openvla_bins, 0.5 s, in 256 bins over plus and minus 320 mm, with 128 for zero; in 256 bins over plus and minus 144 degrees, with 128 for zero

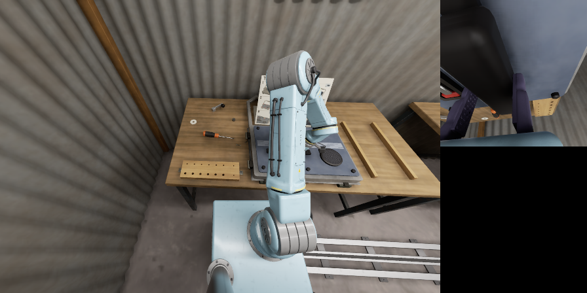R 363 28 739, -27 55 79, -4 82 -58, 43. Base. Head 0 55. Camera 741, 0 -57 -82

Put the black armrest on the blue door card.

128 130 131 128 128 128 119 128 128 128 128 128
